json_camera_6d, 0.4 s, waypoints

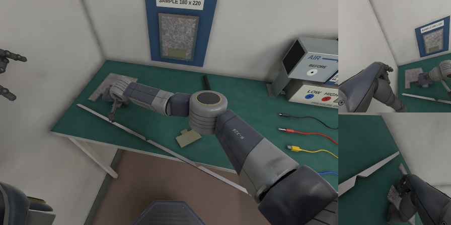R -247 -49 742, 12 23 97, -95 -24 18, 30, tips 16 16 107, 16 78 108, 7 43 74, -10 40 66, -21 39 60. L -406 -96 401, 30 29 91, 8 94 -33, 72, tips 15 12 123, 15 -106 124, 6 -44 74, -10 -40 66, -21 -39 60. Base. Head 1 53. Camera 562, 0 -60 -80
{"right": {"position": [-0.247, -0.049, 0.742], "rotation": [-0.275, 0.943, -0.186, -0.954, -0.243, 0.178], "gripper": 0.030, "thumb": [0.016, 0.016, 0.107], "index": [0.016, 0.078, 0.108], "middle": [0.007, 0.043, 0.074], "ring": [-0.010, 0.040, 0.066], "little": [-0.021, 0.039, 0.060]}, "left": {"position": [-0.406, -0.096, 0.401], "rotation": [0.950, -0.170, -0.263, 0.077, 0.941, -0.330], "gripper": 0.072, "thumb": [0.015, 0.012, 0.123], "index": [0.015, -0.106, 0.124], "middle": [0.006, -0.044, 0.074], "ring": [-0.010, -0.040, 0.066], "little": [-0.021, -0.039, 0.060]}, "base": [0.000, 0.000, 0.000], "head": [0.016, 0.921]}

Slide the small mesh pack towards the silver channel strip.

{"right": {"position": [-0.247, -0.048, 0.744], "rotation": [-0.275, 0.943, -0.188, -0.953, -0.243, 0.179], "gripper": 0.022, "thumb": [0.016, 0.021, 0.106], "index": [0.016, 0.073, 0.108], "middle": [0.007, 0.043, 0.074], "ring": [-0.010, 0.040, 0.066], "little": [-0.021, 0.039, 0.060]}, "left": {"position": [-0.406, -0.096, 0.401], "rotation": [0.950, -0.169, -0.262, 0.077, 0.941, -0.329], "gripper": 0.072, "thumb": [0.015, 0.012, 0.123], "index": [0.015, -0.106, 0.124], "middle": [0.006, -0.043, 0.075], "ring": [-0.010, -0.040, 0.066], "little": [-0.021, -0.039, 0.060]}, "base": [0.000, 0.000, 0.000], "head": [0.018, 0.921]}
